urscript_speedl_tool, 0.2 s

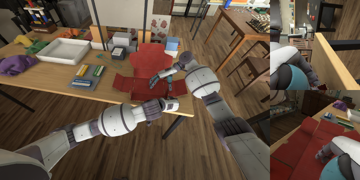R 191 608 492, -10 96 -27, -99 -6 13, 119, tips 22 -14 152, 30 129 153, 7 130 154. L 209 588 371, 10 61 79, -99 0 12, 0, tips 22 -48 154, 30 -69 155, 6 -69 155. Base. Camera 630, 0 79 61, 100 0 0

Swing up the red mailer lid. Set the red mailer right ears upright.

speedl(in_tool([0.000, 0.000, 0.000, 0.00, 0.00, 0.00]), a=5) # right
rq_move(0) # right
set_thumb([0.000, 0.000, 0.000]) # right
set_index([0.000, 0.000, 0.000]) # right
set_middle([0.000, 0.000, 0.000]) # right
speedl(in_tool([-0.056, 0.003, 0.006, -0.03, 0.24, -0.02]), a=5) # left
rq_move(255) # left
set_thumb([0.004, -0.046, -0.020]) # left
set_index([0.000, 0.051, -0.016]) # left
set_middle([0.000, 0.001, -0.008]) # left
set_base([0.000, 0.000, 0.00])
